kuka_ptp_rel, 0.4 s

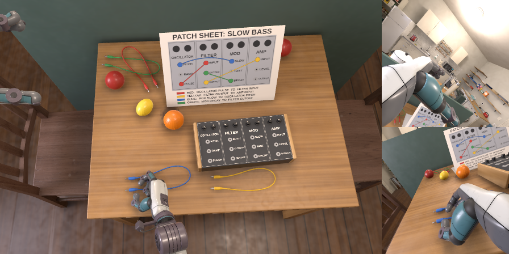R joints 40 13 -24 118 34 -65 43, 630 83 13, -7 73 -68, 100 10 0, 11, tips 24 35 134, 26 81 135, 8 54 93. L joints 99 33 -9 129 35 -97 106, 679 205 701, 70 -70 -16, -71 -69 -13, 119, tips 21 13 152, 30 -130 154, 6 -130 154. Torso joints 369. Base. Camera 535 -169 1154, 32 15 -94, 42 -91 0

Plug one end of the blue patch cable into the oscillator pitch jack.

R: PTP_REL {A1 0.17, A2 0.75, A3 -3.62, A4 -2.04, A5 -1.86, A6 3.76, A7 1.97}
L: PTP_REL {A1 0.02, A2 0.00, A3 0.00, A4 -0.17, A5 0.00, A6 0.11, A7 -0.08}
